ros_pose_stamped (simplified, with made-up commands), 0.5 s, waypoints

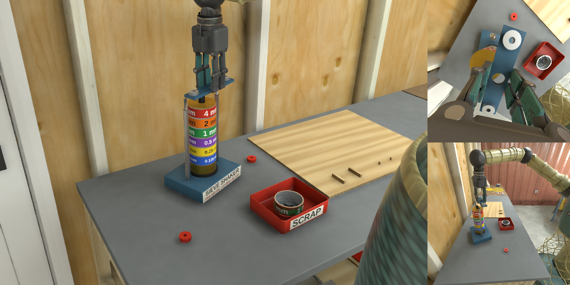R 853 -39 331, 0 -1 -100, -91 -42 0, 36. Camera -89 432 718, 78 -40 -48, -46 -89 0
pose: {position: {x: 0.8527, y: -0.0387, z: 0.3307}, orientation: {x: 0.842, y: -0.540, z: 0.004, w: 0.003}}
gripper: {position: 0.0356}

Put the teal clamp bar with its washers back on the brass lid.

pose: {position: {x: 0.8775, y: -0.0272, z: 0.3263}, orientation: {x: 0.844, y: -0.536, z: 0.003, w: 0.003}}
gripper: {position: 0.0258}
